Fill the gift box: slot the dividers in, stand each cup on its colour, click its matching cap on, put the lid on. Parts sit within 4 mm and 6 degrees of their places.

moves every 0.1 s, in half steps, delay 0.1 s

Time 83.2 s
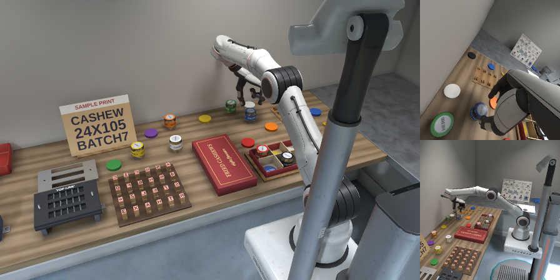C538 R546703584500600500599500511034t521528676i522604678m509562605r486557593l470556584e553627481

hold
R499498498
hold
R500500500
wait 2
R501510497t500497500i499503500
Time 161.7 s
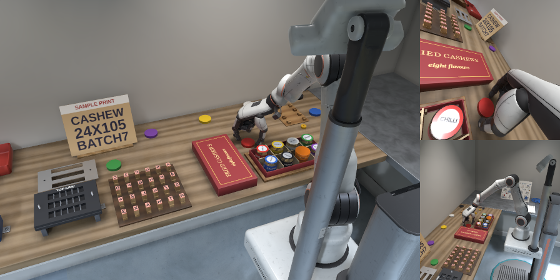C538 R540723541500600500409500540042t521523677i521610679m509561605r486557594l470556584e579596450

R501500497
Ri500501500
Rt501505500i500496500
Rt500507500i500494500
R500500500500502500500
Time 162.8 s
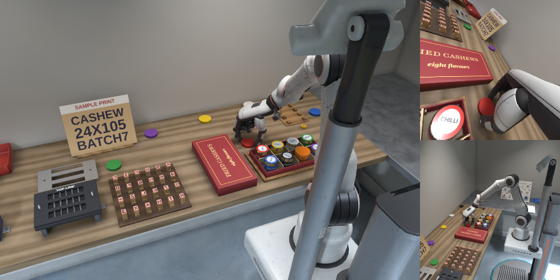C538 R540723541499600501409499541031t521530677i521603679m509561605r486557594l470556584e579596450

Rm500500495r500500496l501500496
R501496497i500495499m500500496r500501496l501501497
R501476497
R502450499500502500500
R506424498500508500500m500501498r500501498l500500499
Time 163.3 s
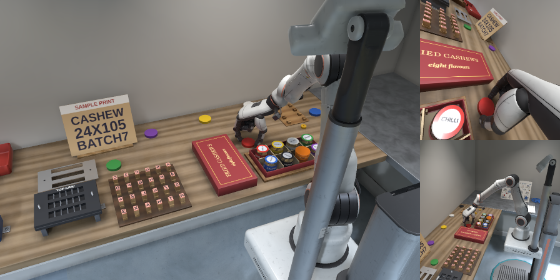C538 R540721541499600500409499541031t521529677i521602678m509562598r486558588l470557579e579595449

R512416487499516498500
R522438456499520498500
R532468423500522500500
R533486409500522500500
R531492410499520498500
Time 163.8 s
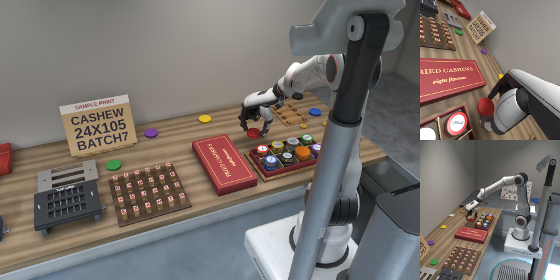C538 R545705532500600501416499554032t521529677i521602678m509563597r486559586l469557578e581589429

R525500427497512499500
R518506449497506499500
R509506473
R503502490
hold
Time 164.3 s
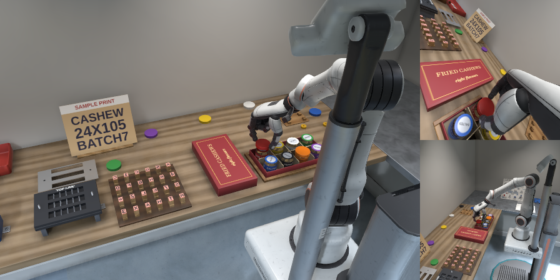C538 R551705515500600502423499564032t521529677i521602678m509563597r486559586l469557578e582588409

hold
R501514502498498501500
R501526504
R501526504498500501500
R502518499
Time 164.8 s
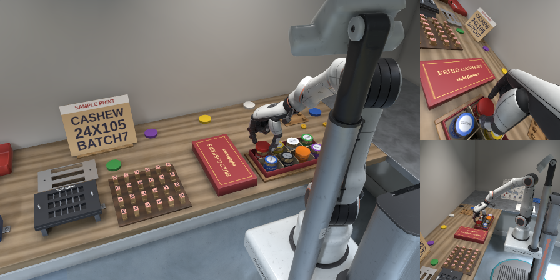C538 R551708516500600500422500563032t521529677i521602678m509563597r486559586l469557578e582588412

R501510497
Rt499504499i501496499
R500500500
hold
Rt500503500i500497500
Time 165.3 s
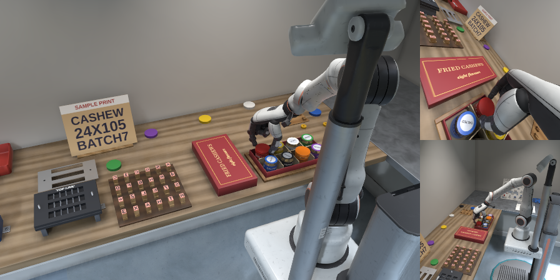C538 R551710516500600500422500563032t521529677i522602678m509563597r486559586l469557578e582588414

Rt500501500i500499500
Rt501500500i500501500
Rt500499500i500501500
Rt500498500i500502500
R500496500t500497500i500503500
R500490500t500497500i500503500
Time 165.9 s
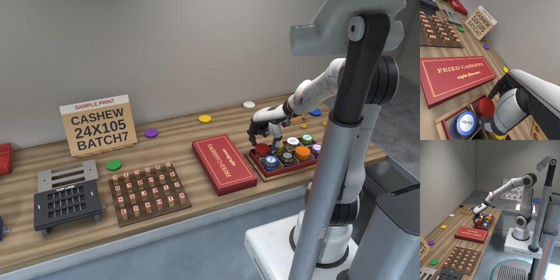C538 R551710516500600500422500563035t521527677i521604678m509563597r486559586l469557578e582588414

R492474503i500503500m500499504r500500503l500500502
R480458509m500499506r500498504
R451456524500502500500t501500500m500500507r500498504l500500502
R426466535500506500500r500500503l500500502
R411484543500506500500m500500503r500500503l500500502
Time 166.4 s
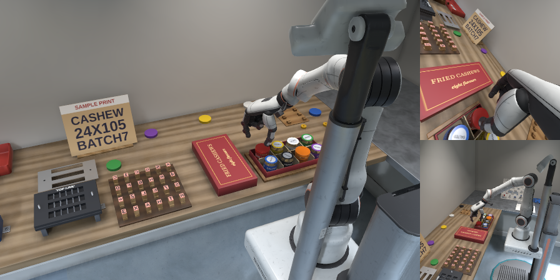C538 R543702520500600500423500564039t521525677i521608678m509562603r486557590l469557580e582588412

R408496546500506500500r500500503l501500502
R407504544501506502500l501500502
R406504545503506503500
R406504545503508503500l500499501
R406504547503508503500l500499501
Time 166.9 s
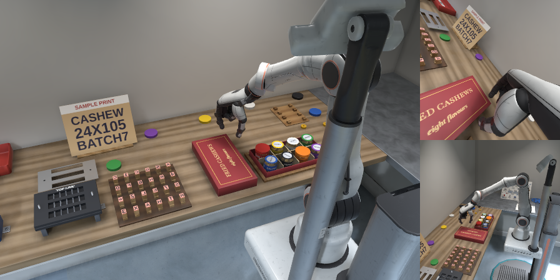C538 R517702532501600499427501568039t521525677i521608678m509562605r486557594l470557583e577589426

R407506544503508503500
R405506543503508501500
R404506541503508501500
R404504539503508503500
R403506533503506503500
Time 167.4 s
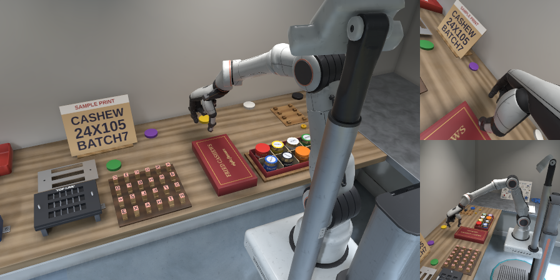C538 R491704544501600498432502574039t521525677i521608678m509562605r486557594l469556584e565594442

R402506529505506502500
R401508525505508502500
R400508523503508503500
R400508523503506501500
R402508523503506501500
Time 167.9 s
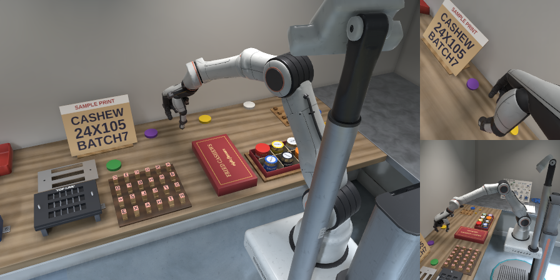C538 R462706551500600499437501578039t521525677i521608678m509562605r486557594l469556584e550604453

R403512520503506503500
R407518519503506503500
R431526514
R457528511501502502500
R483518506
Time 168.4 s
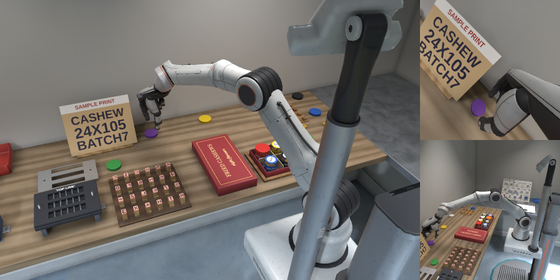C538 R439711556500600499441501580039t521525677i521608678m509562605r486557594l469556584e534619461

R498506501
hold
hold
hold
hold
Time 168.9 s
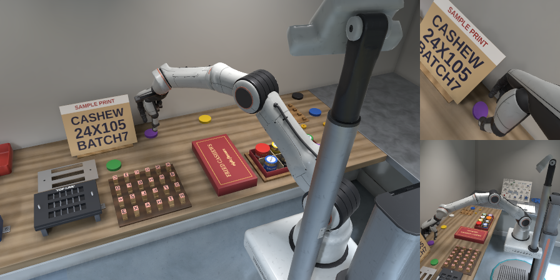C538 R437713556500600500441500581039t521525677i521608678m509562605r486557594l469556584e532622462

R504496501
R506496500
hold
hold
hold
R502510499t500497500i500503500
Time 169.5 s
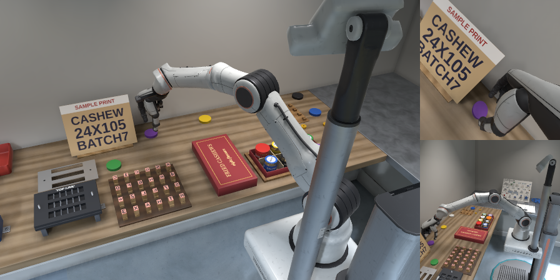C538 R438713556500600500441500581039t521525677i521608678m509562605r486557594l469556584e533621462

R501522497
R501534497503500501500
R499534498
R501530497
R501522497
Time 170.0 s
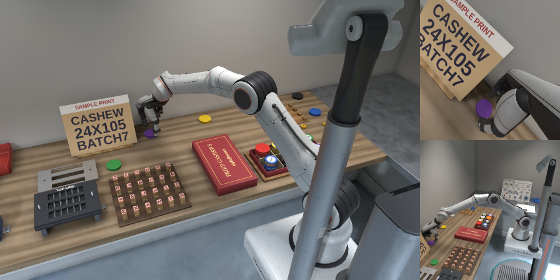C538 R437721556499600501441499581043t521522677i521611678m509562605r486557594l469556584e532623463

R504510499
hold
hold
R502498499
hold
hold
R501498497
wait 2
Rt500499500
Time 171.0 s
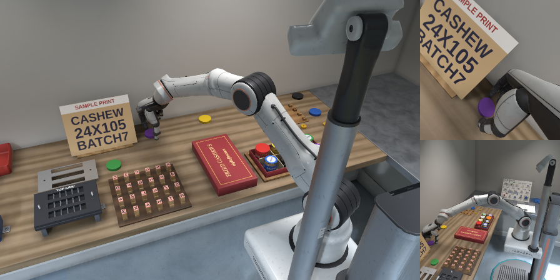C538 R437723556499600501441499581043t521522677i521611678m509562605r486557594l469556584e531624463

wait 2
R502498499500502500500t500506500i500495500
hold
Ri500495500
Rt500505500i500494500
hold
Rt500504500i500494500
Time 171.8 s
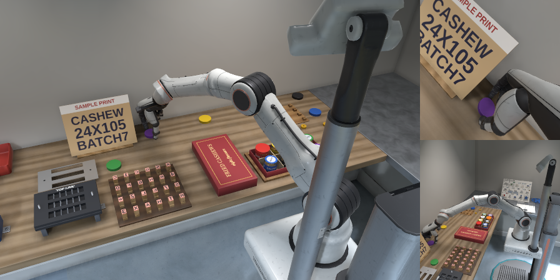C538 R437723556499600501442499581034t521528677i521605678m509562605r486557594l469556584e531624463

Rt500501500i500498500
Rt500503499i500496499m500500498r500501498l501500498
Rm500500496r500500496l501501497
R504494499t500505499i500495499m500500495r500500496l501501496
R508470497m500500496r500500496l500501497
R518442496500498500500m500500496r499501497l500500497
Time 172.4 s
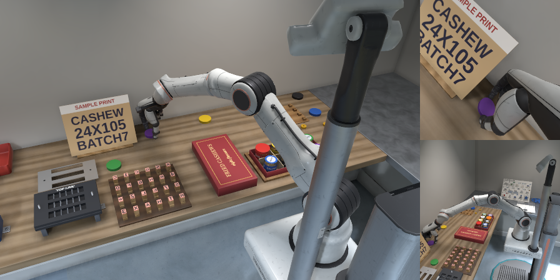C538 R437723556500600501442499581031t521529676i521602678m509562601r486557590l470557580e531624463

R545428490500496500500
R574434482r500501498
R592454478498496501500
R601476474
R607490472497496499500
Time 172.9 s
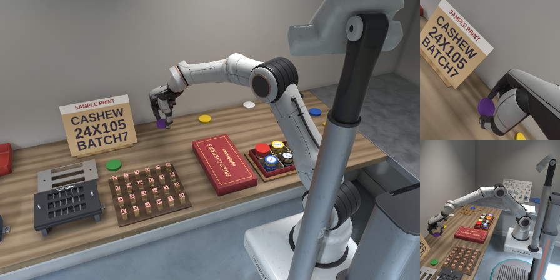C538 R454708552499600501439498579031t521529676i521602678m509562598r486558586l470556578e542610457

R609492471497494499500
R611494473497494499500
R608494474497496499500
R607494472497496499500
R609494471497494497500
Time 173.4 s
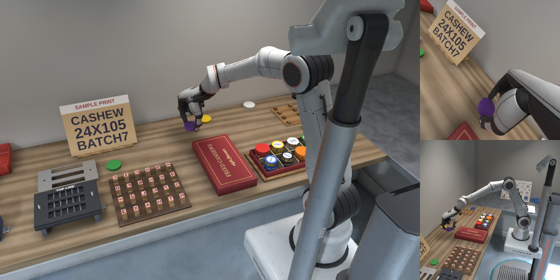C538 R483706545498600501436498577031t521529676i521602678m509562598r486558586l470556578e559597446

R609494473499494496500
R608494474497494499500
R608494474497494499500
R609494473497494499500
R609494471
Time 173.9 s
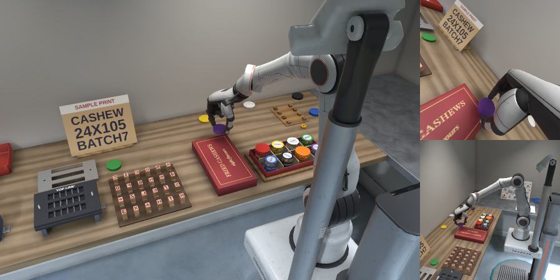C538 R513704539499600501432498573031t521529676i521602678m509562598r486558586l470556578e573591434

R609494471497496497500
R606494475497494497500
R609496473497494499500
R609496473497494499500
R609496473497494497500
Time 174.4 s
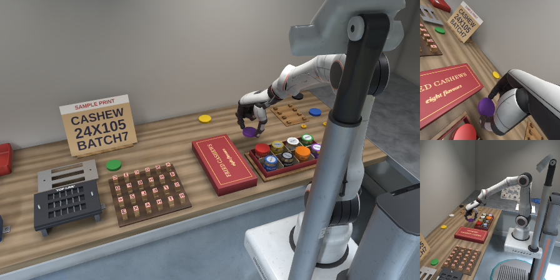C538 R542702531498600501429498570031t521529676i521602678m509562598r486558586l470556578e580588423

R608494474497494497500
R608496474
R608494474499496496500
R609496473497494497500
R608496474
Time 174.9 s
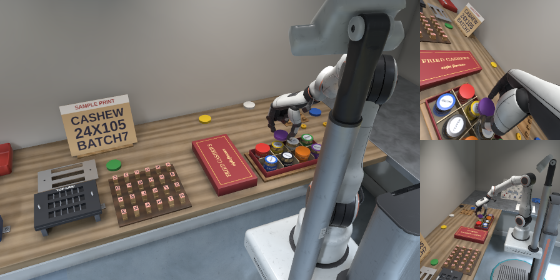C538 R572701524499600502425498566031t521529676i521602678m509562598r486558586l470556578e582588417

R606496475497496497500
R606500475
R602508476497496499500
R578520480
R551526488497498497500
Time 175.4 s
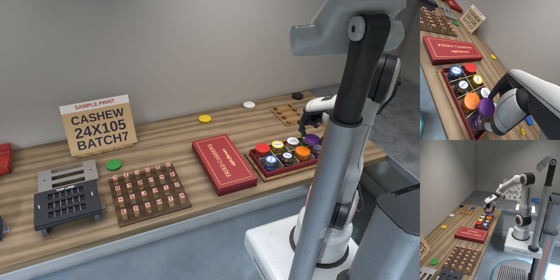C538 R600701518498600502423498564031t521529676i521602678m509562597r486558586l470556578e585588420

R523520494
hold
hold
R500498500
R500500500
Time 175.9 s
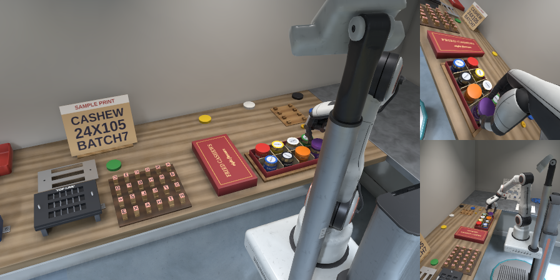C538 R604705517500600500423500563031t521529676i521602678m509562598r486558586l470556578e588588423

R501512504
R500524506499500498500
R499526504
R498520501
R500510500
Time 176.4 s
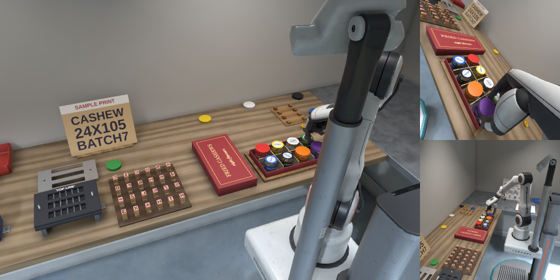C538 R604710518501600500423501563031t521529676i521602678m509562598r486558586l470556578e589589426

hold
hold
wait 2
R497500499
hold
hold
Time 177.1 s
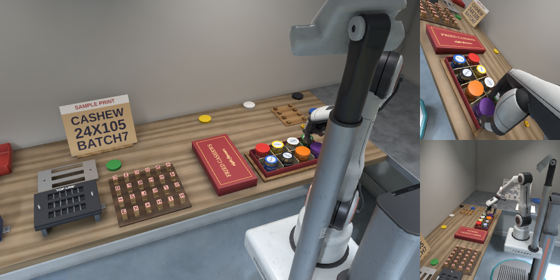C538 R604710518501600500423501563031t521529676i521602678m509562598r486558586l470556578e590589427

hold
Rt500502500i501498500
Rt500501500i500499500
Rt500499500i500501500
Rt500498500i500502500
R498496501t500498500i500503500
R498490501t500497500i500503500
R501474508
R506460521t500499500i500502500m500500502r500500502l500500501
R514460550m500500505r500500503l500500502
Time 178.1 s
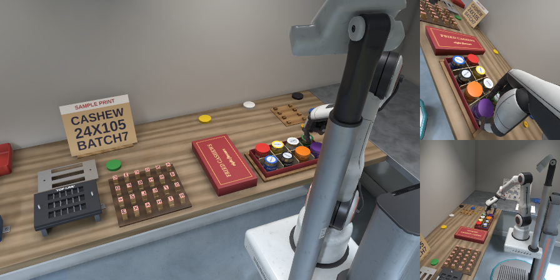C538 R604708519501600500423501563037t521526676i521606678m509562598r486558586l470556578e589589426

R520468578m500500506r500498504l501498504
R523486594m500500505r500499504
R523502598501500502500l500500502
R523510598503500501500r499500503l500500502
R525510599
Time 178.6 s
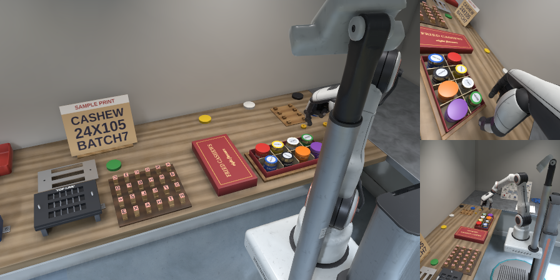C538 R609702540500600499422501563038t521525676i521607678m509561604r486557592l470555582e596593440

R524508597m499500501l501500502
R525510599
R523510600
R524510597
R524508596
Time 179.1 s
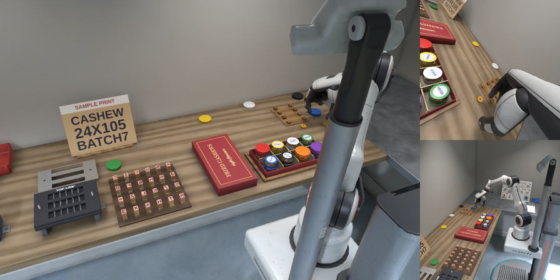C538 R615705568500600499422501563038t521525676i521607678m508561605r486557594l470555584e605607462

R524510596504500501500
R521512588
R520516580
R517518566
R513526548
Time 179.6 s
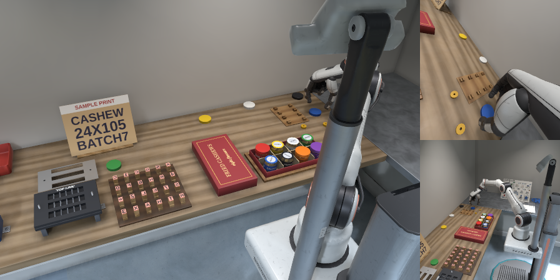C538 R621708593499600499422500563038t521525676i521608678m508561605r486557594l470555584e612630482

R506524530
R502512512
hold
hold
hold
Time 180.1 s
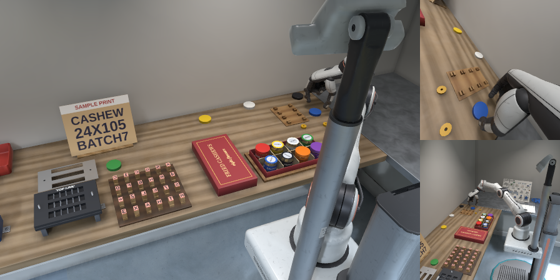C538 R623713600499600500422499563038t521525676i521608678m508561605r486557594l470555584e614642488

hold
hold
R499496496
hold
hold
hold
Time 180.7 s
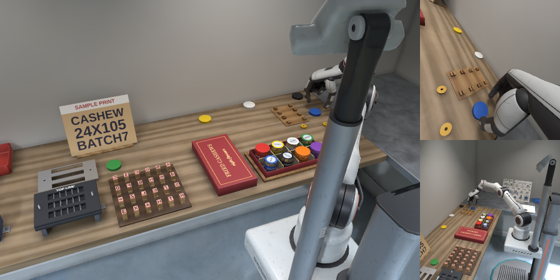C538 R623713600499600501422499563038t521525676i521608678m508561605r486557594l470555584e614641488

R499510498t500497500i500502500
R499524498t500496500i500504500
R499536496i500503500
R499536496
R499530496
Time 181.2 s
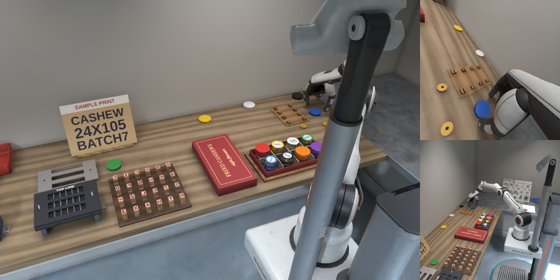C538 R623718600499600500422499563042t521522676i521611678m508561605r486557594l470555584e614642488

R499522498
R499512498
hold
hold
Rt501505500i500497500
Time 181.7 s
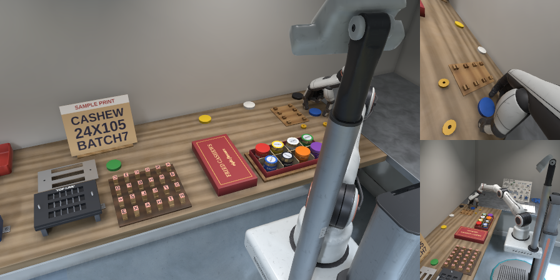C538 R623723600499600501422499563043t521522676i521611678m508561605r486557594l470555584e614643488

R499498498499502498500t501507500i500495500
hold
Rt500505500i500495500
Rt500504500i500495500
Rt500504500i500495500
Rt500504500i500494500
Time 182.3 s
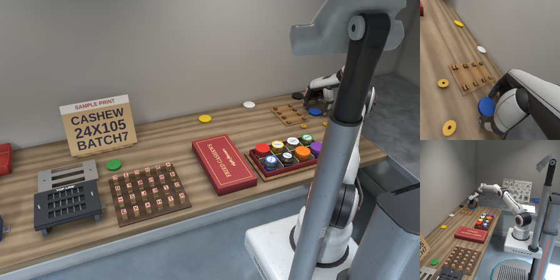C538 R623723600500600500423500563033t522530677i521606678m508561605r486557594l470555584e614643488

Rt499500500i500498500
Rt500502499i500496499m500501498r500501498l500501498
R499496496m501500496r500500496l501501497
R497472492t501504499i500495499m501500495r500500496l501500496
R491444486502498499500t501504500m500500495r500500496l501501496
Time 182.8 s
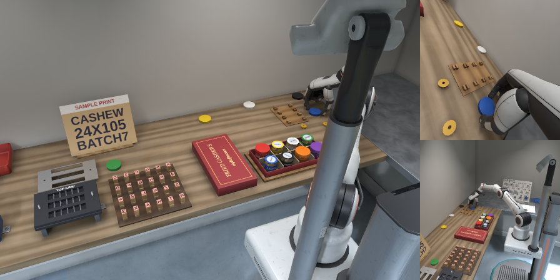C538 R623723600500600500423500563031t521531676i521604678m509562603r486557592l470556583e614643488

R477430466r500501497l500501497
R463434443500498500500m500501497r500501497
R450450427r500501498
R443470418498498501500
R440484411
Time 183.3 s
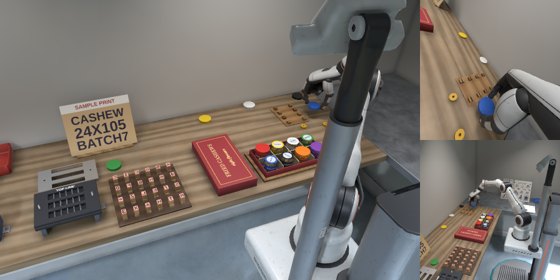C538 R616708589500600502422499562031t522531677i521604678m509562597r486558587l469557578e608622478

R442488410498496501500
R440490409
R438490410
R437492408496496501500
R440492411
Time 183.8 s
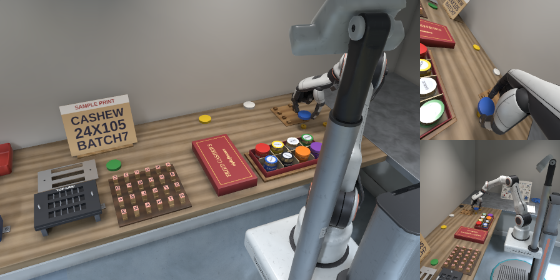C538 R600705565500600502421499561031t522531677i521604678m509563597r486558587l469557578e598601457

R440492409
R440490409498498501500
R440490411498496501500
R438490412498496501500
R440492411
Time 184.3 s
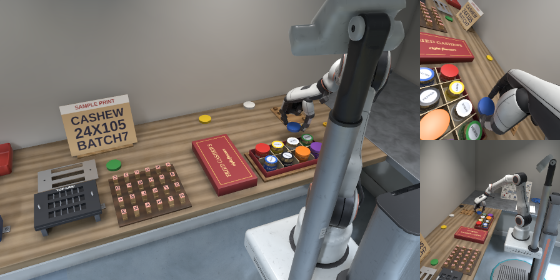C538 R583703540501600502419499559031t522531677i521604678m509563597r486558587l469557578e588591436

R440492411496496501500
R441492413
R441492413
R441494413498498501500
R442500415
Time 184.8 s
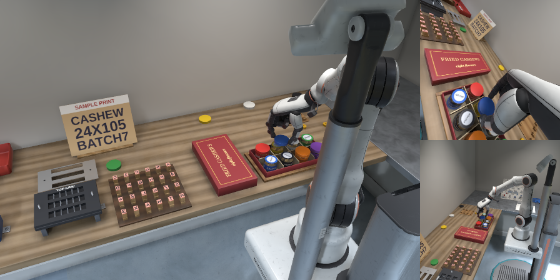C538 R567702516501600501418500557031t522531677i521604678m509563597r486558587l470557578e581588411

R454512432
R469524456t499504499i501496500
R484520478497498503500
hold
hold
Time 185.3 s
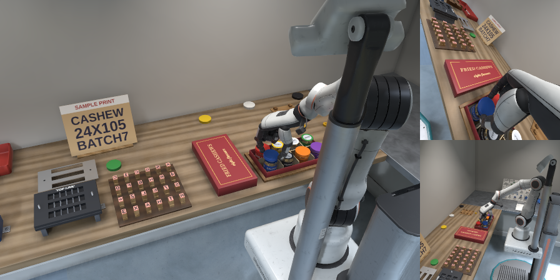C538 R556705500501600501417500556031t521531676i521604678m509563597r486558587l470557578e580589396

hold
R500500500500500500500
R502504499
R504514499
R504522501498500501500
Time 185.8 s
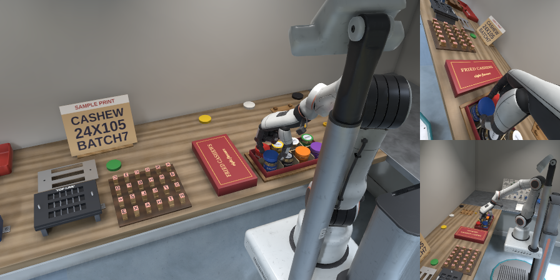C538 R557706500501600501417500556031t521531676i522604678m509563597r486558587l470557578e580589396

R503522501
R503514501
R502506499t501504500
hold
hold
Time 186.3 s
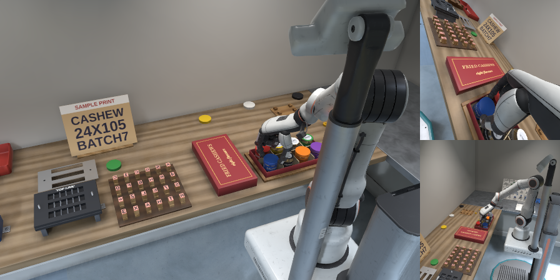C538 R557710500500600500417500556031t521531676i522604678m509563597r486558587l470557578e580588400

hold
hold
R500502500
R501502502
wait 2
Rt501503499i500497499
Rt501501500i500499500
Rt500499500i500501500
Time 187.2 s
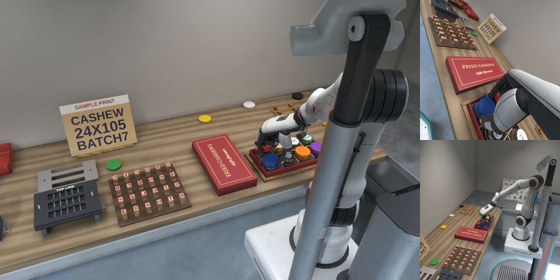C538 R557710500500600500417500556031t521531677i522604678m509563597r486558587l470557578e581588401

Ri500501500
R500498500t499498500i500502500
R500492500t500497500i500502500
R496474506t500497500i500503500
R489458517t500497500i500501500m500500503r500500503l500499502
R473456542502504499500m500499506l501499503
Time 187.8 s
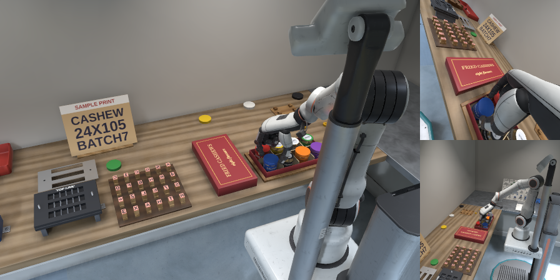C538 R557708500500600500417500556036t521527677i521607678m509563597r486558587l470557578e580589399

R455468565504506499500m500499506r500500503l501498504
R446482579505508496500m500500505r500500503l500500502
R444496582507510495500r500500503l500500503
R444504580509510497500r500500503
R442504582510510498500r500499502
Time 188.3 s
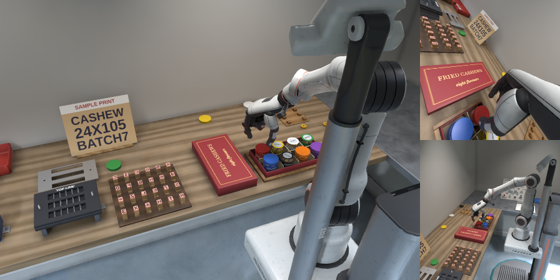C538 R545701518504600502421502561038t521526677i521608678m509562605r486558592l469556583e582588409

R442504582510510498500
R444506582509510497500
R442506582509510497500
R442506580511510496500
R440506581511512496500
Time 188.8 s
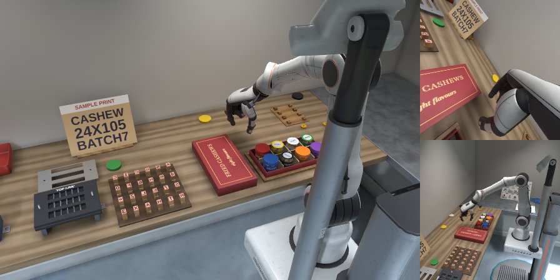C538 R529703541508599507427501568038t521526677i521608678m509562605r486557594l470555584e577589429

R437506580509512495500
R437506578509510495500
R435508579511510496500
R434510577509510497500
R435510574509510495500
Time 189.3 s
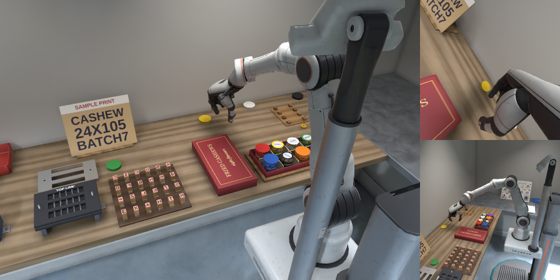C538 R512705563515598512435501576038t521526677i521608678m509562605r486557594l470555584e566596448

R435514574509508495500
R441518566508506497500
R457526552506506498500
R474528533
R491518516
